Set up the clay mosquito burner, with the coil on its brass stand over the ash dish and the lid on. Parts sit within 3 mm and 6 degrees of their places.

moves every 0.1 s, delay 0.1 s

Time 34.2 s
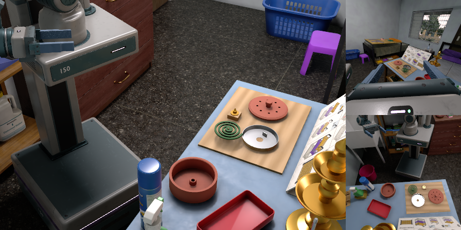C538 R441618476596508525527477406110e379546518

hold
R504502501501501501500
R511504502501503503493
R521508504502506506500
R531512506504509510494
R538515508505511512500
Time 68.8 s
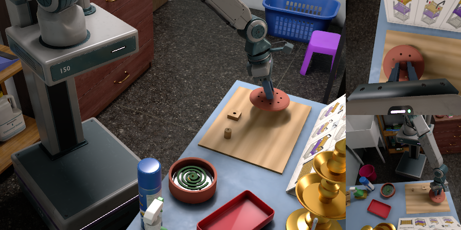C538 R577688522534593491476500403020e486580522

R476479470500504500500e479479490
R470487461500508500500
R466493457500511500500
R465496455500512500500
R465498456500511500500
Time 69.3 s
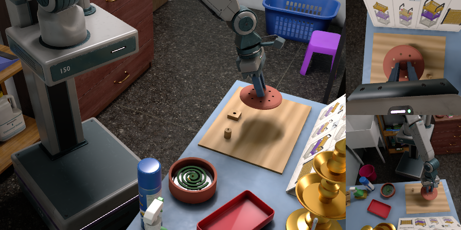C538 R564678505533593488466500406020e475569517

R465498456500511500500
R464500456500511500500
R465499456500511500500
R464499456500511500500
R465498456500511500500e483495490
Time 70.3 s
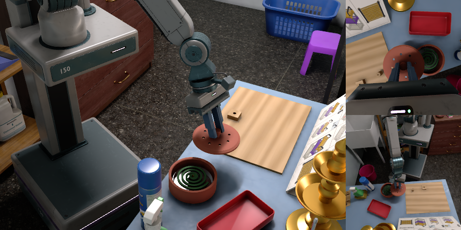C538 R528678458526594476431500427020e455564502

R469512462500507500500
R478517473500505500500
R487519485
R495515494499500500500
R498508498
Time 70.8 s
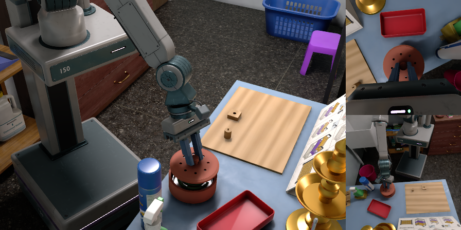C538 R515686442523594473423500436020e449570494

R500503501
hold
hold
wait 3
R500499500
R500500500
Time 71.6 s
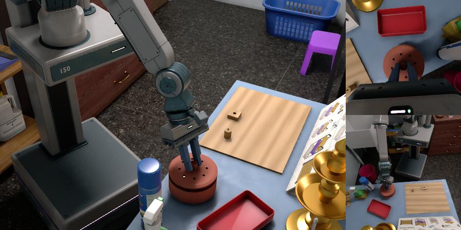C538 R514689441523594473424500436020e450571493

R500501500
R499501501
R499502501
R499503500
R500504500
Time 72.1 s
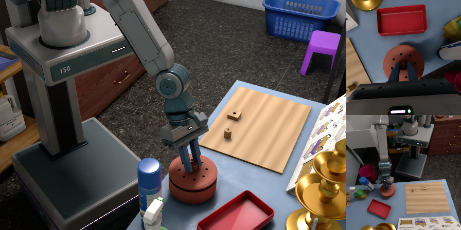C538 R514690441523593473424500436020e451572493

R500504500
R500504500500500500514
R499503500
hold
hold
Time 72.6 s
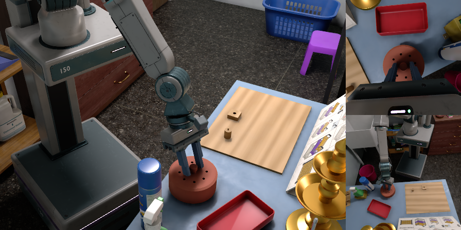C538 R514692441523593473423500436034e452573493

hold
hold
R500492500500500500507
R500483500500500500522
R498473502
R496467505500500500504
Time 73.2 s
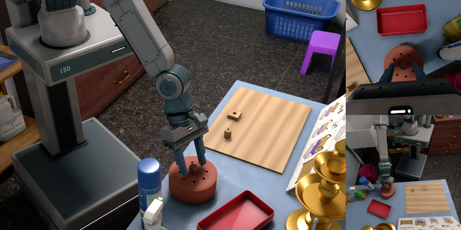C538 R514689441523593473424500436056e450571493

R489464514
R481465524
R476469529
R476475529
R481482524
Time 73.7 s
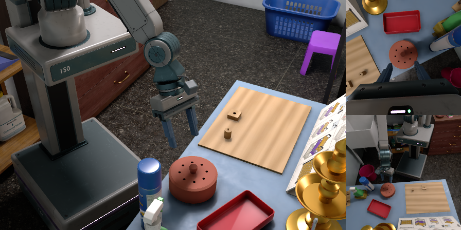C538 R507671450523593472424500436060e441556502

R486487517
R491492510
R495495506
R498498503
hold
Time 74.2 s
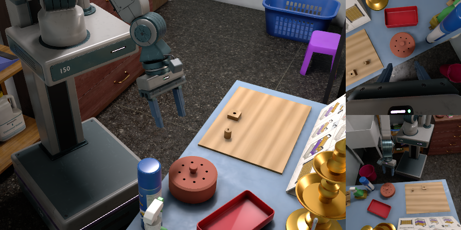C538 R500665458523593472424500435060e435548510

hold
hold
hold
hold
hold
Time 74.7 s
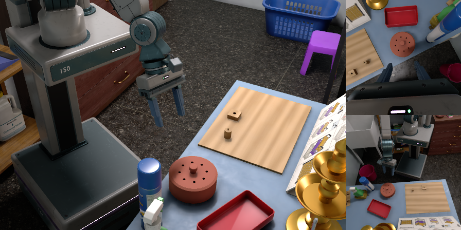C538 R500665458523593473424500435060e435547510

hold
hold
hold
hold
hold
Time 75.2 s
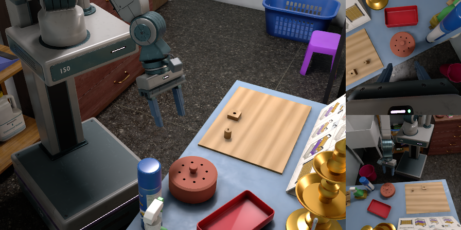C538 R500665458523593473424500435060e435548510

done
